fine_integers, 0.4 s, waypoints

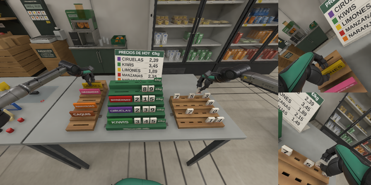R 634 -333 151, 7 3 -100, 99 10 8, 7, tips 15 36 124, 24 58 125, 6 58 125, -10 40 58, -21 41 52. L 649 423 130, 7 0 -100, -99 -14 -7, 22, tips 15 -28 125, 24 -65 126, 7 -65 125, -10 -40 66, -22 -39 59. Base. Head 6 38. Camera 116 9 544, 74 8 -67, 11 -99 -1
63362,-33338,15069,20842,22999,1087,711,1513,3552,12377,2398,5757,12489,582,5770,12541,-970,4037,5783,-2140,4054,5241,64886,42268,13008,-23363,20281,-747,2234,1463,-2804,12457,2418,-6532,12561,666,-6543,12517,-982,-4025,6563,-2172,-3882,5919,0,0,0,1062,6615

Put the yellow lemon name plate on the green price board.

62304,-24491,19210,20838,23035,1067,0,1629,4958,11879,2215,5143,12293,548,5070,12250,-973,4118,5664,-2112,4087,5188,64892,42297,13017,-23365,20282,-753,2226,1464,-2813,12457,2416,-6537,12559,669,-6548,12514,-983,-4028,6531,-2155,-3882,5921,2,3,1,1060,6616
